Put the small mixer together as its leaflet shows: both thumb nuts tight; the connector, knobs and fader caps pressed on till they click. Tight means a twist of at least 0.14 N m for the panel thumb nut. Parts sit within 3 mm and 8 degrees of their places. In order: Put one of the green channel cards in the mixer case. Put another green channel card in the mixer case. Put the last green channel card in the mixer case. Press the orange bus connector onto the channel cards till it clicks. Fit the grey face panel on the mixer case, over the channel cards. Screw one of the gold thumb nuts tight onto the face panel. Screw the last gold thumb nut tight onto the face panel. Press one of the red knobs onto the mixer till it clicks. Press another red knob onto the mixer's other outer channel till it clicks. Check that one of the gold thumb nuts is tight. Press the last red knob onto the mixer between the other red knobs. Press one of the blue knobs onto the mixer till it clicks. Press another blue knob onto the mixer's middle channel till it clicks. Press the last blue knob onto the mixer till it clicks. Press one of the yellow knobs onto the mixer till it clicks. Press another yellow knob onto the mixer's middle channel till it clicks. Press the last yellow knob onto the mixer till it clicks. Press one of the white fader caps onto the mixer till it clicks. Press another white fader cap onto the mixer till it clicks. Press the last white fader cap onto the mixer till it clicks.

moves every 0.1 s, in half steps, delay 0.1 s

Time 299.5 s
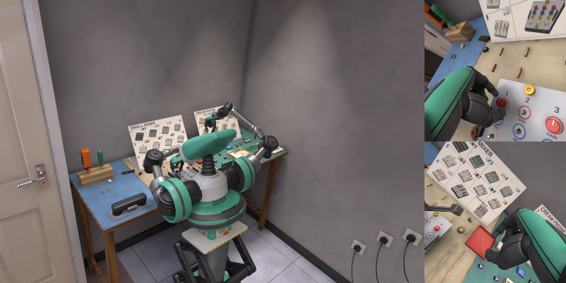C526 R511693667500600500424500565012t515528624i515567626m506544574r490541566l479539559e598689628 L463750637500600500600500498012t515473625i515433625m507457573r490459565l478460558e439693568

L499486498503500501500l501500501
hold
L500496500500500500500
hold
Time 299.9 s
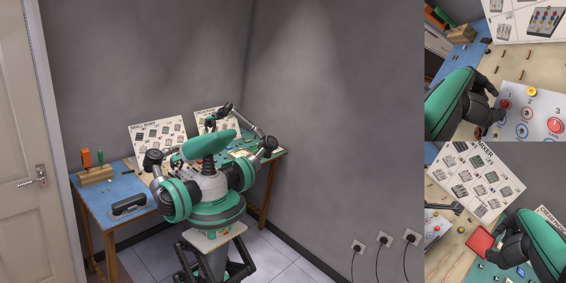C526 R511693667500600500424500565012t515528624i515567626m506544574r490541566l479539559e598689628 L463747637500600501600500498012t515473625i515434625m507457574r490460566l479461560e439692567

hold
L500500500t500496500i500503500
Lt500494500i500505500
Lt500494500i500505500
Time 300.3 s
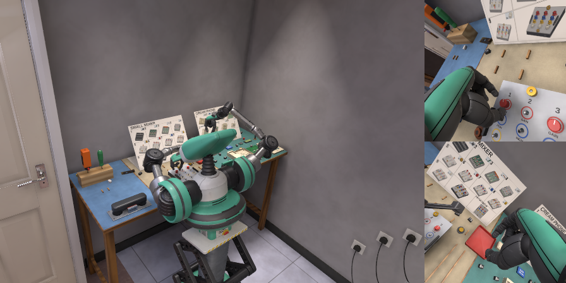C526 R511693667500600500424500565012t515528624i515567626m506544574r490541566l479539559e598689628 L463747637500600500600500498011t515472625i515434625m507457574r490460566l479461560e439692567

Lt500494500i501505500
Lt500495500i501505500
Lt500495500i501505500
Lt499495500i500505500
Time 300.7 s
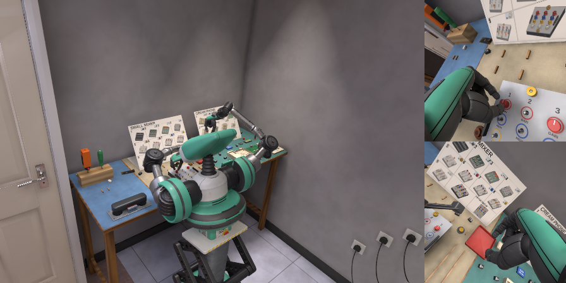C526 R511693667500600500424500565012t515528624i515567626m506544574r490541566l479539559e598689628 L463747637500600500600500498000t515464625i516441626m507457574r490460566l479461560e439692567

Lt499494500i500505500
Lt500496500i501505500
L500502500t501495499i501504499
L501506502t501490497i501509497m500499498r500500498l500500498
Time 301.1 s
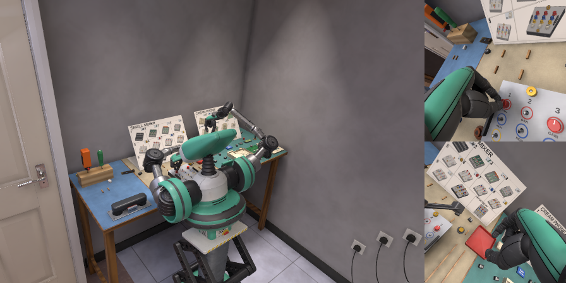C526 R511693667500600500424500565012t515528624i515567626m506544574r490541566l479539559e598689628 L463747637500600500600500498000t515459625i516446626m507457574r490460566l479461560e439692567

L501510502t501491497i501508497m500500497r500500497
L501510502t501494498i501505498m500500497r500500497l500500497
L500508500500506500500t501492498i501507498m500500497r500500497
L500508500500512500500t501491497i501508497m500500497l500500498
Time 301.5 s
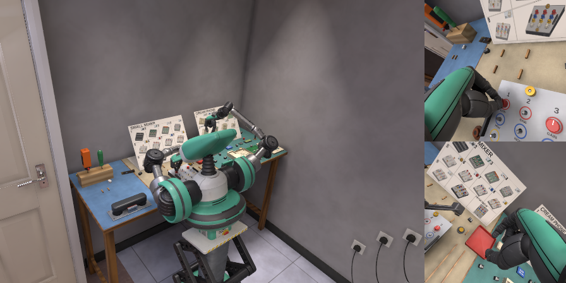C526 R511692667500600500424500565012t515528624i515567626m506544574r490541566l479539559e598689628 L463748637500600500600500498000t514458625i516447626m507457571r490460563l479460557e439693568

Lt501491497i501509497m500500497r500499498l500499498
Lt502490496i502510496m500500497r500499498l500499498
L500512500t502488496i502511496r500499498l500499498
L500516500t502487495i502512495m500499498r500499497l500499498
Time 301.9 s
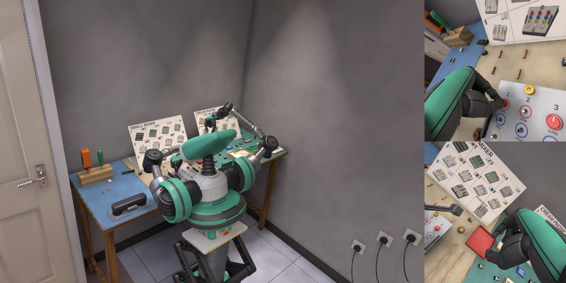C526 R511693667500600500424500565012t515528624i515567626m506544574r490541566l479539559e598689627 L463748637500600501600500493000t514458625i516447626m507457567r490459561l478460555e438693567

L500522500i502513495m500499498l500499498e497522502
L500526500m500499498r499499498l500499498e498528504
L500526500m500499498r499499498e497524502
L500524500
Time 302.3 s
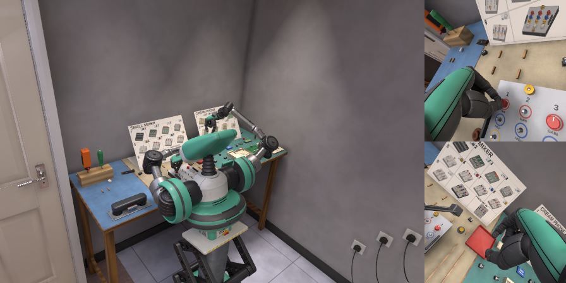C526 R511692667500600500424500565012t515528624i515567626m506544574r490541566l479539559e598689628 L463749637499600501600501493000t514458625i516447626m507455565r490458558l478458552e438695567

L500518500
L500508500
L500502500
L500494500
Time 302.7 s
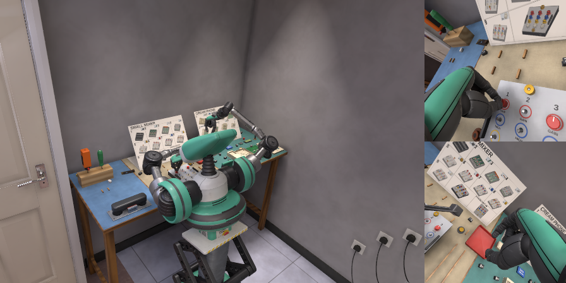C526 R511693667500600500424500565012t515528624i515567626m506544574r490541566l479539559e598689628 L463749637500600501600500493000t514458625i516447626m507455564r490458556l478458552e437695567

L500490500
L500490500
Lt502489496i502510496m500500499r500499499
Lt502488496i502511496
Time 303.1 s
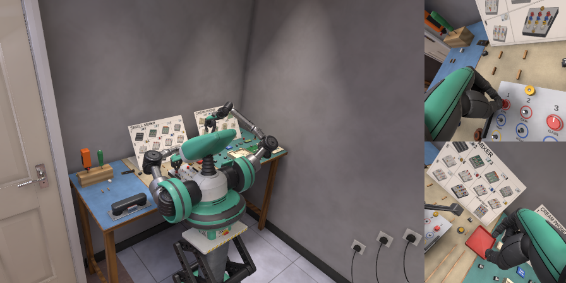C526 R511692667500600500424500565012t515528624i515567626m506544574r490541566l479539559e598689628 L463748637500600500600500493000t514457624i516448625m507455563r490458556l478458552e437695567

L500498500t502487496i502512496
Ll500500499
hold
Lt502490496i502510496m500501501r500500501l500501500
Lt501500498i500501498m500501505r500500503l501502503
Lt501512500i499489500m499499507r500501505l501501505
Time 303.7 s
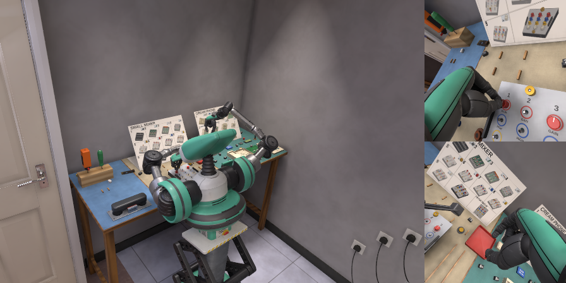C526 R511693667500600500424500565012t515528624i515567626m506544574r490541566l479539559e598689628 L463747637500600500600500493000t514457625i517447626m507455563r490457556l478458551e437695567

Lt500516500i498486500m499501509r500502505l501501505
hold
Lt500507500m500501504r500500502
Lr500500502l500500502
